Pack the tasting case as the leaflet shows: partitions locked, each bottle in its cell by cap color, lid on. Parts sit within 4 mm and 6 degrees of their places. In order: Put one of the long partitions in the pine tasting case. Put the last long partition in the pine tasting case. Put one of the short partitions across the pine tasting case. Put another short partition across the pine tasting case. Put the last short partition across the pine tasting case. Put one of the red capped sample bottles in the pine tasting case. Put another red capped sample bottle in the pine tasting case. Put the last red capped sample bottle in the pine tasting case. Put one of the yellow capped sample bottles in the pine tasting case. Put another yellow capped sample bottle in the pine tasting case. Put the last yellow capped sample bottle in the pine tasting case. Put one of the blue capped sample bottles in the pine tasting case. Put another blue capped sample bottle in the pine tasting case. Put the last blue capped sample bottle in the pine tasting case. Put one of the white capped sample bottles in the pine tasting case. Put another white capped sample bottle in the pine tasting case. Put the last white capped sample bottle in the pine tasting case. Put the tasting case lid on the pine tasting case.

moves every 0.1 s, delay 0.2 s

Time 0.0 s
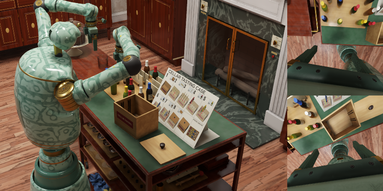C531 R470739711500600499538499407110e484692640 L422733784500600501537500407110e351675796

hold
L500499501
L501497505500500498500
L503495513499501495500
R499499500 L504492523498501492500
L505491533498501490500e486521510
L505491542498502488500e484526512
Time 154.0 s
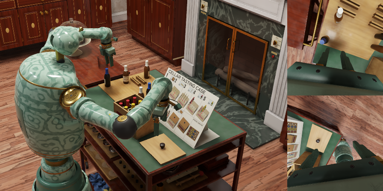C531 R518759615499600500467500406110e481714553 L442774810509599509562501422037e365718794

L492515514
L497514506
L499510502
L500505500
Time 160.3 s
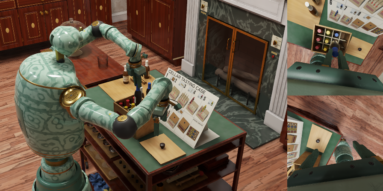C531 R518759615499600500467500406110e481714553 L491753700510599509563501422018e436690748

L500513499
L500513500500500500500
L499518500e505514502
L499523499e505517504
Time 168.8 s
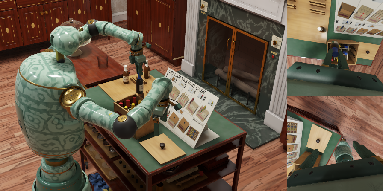C531 R518759615499600500467500406110e481714553 L492749721511599508550501413018e429691761

L483495451500493500500
L484498457500494500500
L487502465500495500500
L492508478
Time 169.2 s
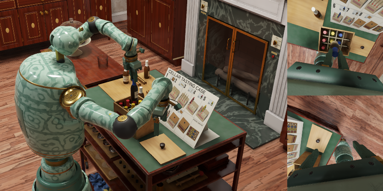C531 R518759615499600500467500406110e481714553 L485747700510599509560501420018e432684749

L496513490
L499512498
L499507500
L499503500
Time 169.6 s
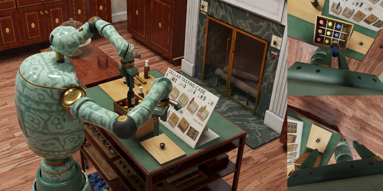C531 R518759615499600500467500406110e481714553 L482752692510599509562501422018e434685745

hold
hold
L500499500
hold
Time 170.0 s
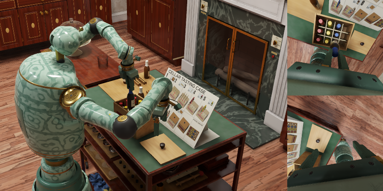C531 R518759615499600500467500406110e481714553 L482753692510599509562501422018e435685745

hold
L500504499
L501510499500500499500
L500513499
L499514500
L499518500
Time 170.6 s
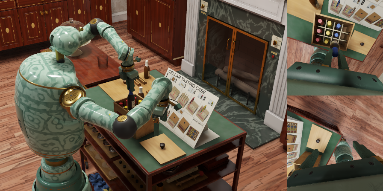C531 R518759615499600500467500406110e481714553 L483756692511599509562500422018e436687745

L499522500
L499522500
L500518500
L499514500
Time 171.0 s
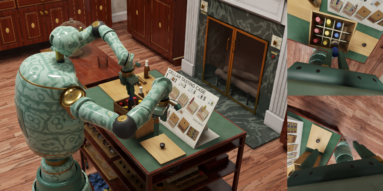C531 R518759615499600500467500406110e481714553 L482765692511599509562500422018e438692746

L499513500
L499518500
L499525500
L499530500
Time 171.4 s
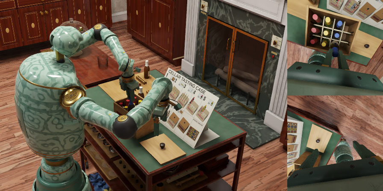C531 R518759615499600500467500406110e481714553 L482772692511599509562500422018e440696746

L499531500
L499527500
L499521500
L500515500
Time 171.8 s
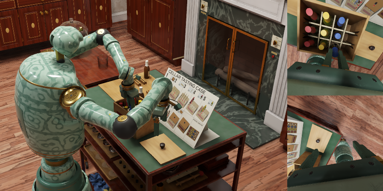C531 R518759615499600500467500406110e481714553 L482785692511599509562500421018e443703745

L500509500
L499504500
L499501500
hold
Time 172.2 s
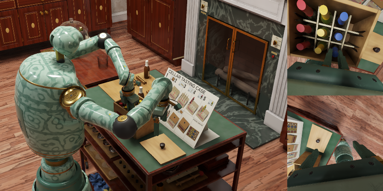C531 R518759615499600500467500406110e481714553 L482790692511599509562500421018e443706745

hold
L500499500
hold
hold
hold
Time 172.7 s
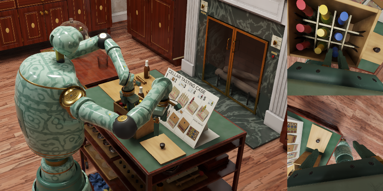C531 R518759615499600500467500406110e481714553 L482790692511599509562500421018e443706745

L499500500500500499510
L499500500500500500504
L499496500
L499486500
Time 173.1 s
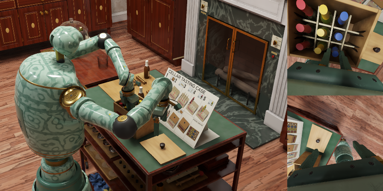C531 R518759615499600500467500406110e481714553 L482790692511599509562500421022e443706745

L499474500
L499460500
L499456507499500500514
L497464523
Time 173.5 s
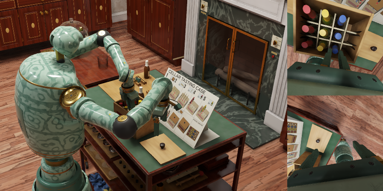C531 R518759615499600500467500406110e481714553 L482780692511599509562500421022e441700745

L495478540
L494491551
L495499555
L495502556
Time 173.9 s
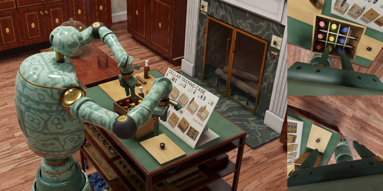C531 R518759615499600500467500406110e481714553 L481770706511599508562499421036e432694758

L494502556501500501500
L494502556
L494502555
L494502555
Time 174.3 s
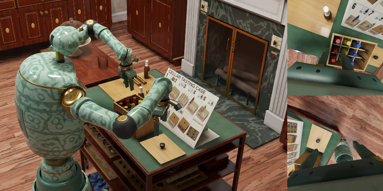C531 R518759615499600500467500406110e481714553 L478771730511599508562500421036e420698773

L494502555
L494502556
L495501556
L495501555
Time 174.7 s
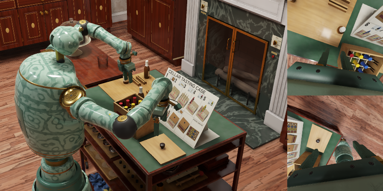C531 R518759615499600500467500406110e481714553 L476772753510599509562501421036e408703783

L494502555
L494502555
L495501555
L495502555
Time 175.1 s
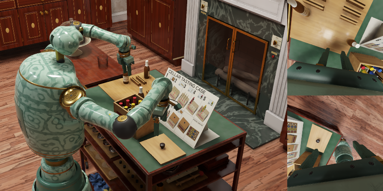C531 R518759615499600500467500406110e481714553 L474772777510599509562501421036e398707789

L494502555
L494501555
L495501556
L496501555
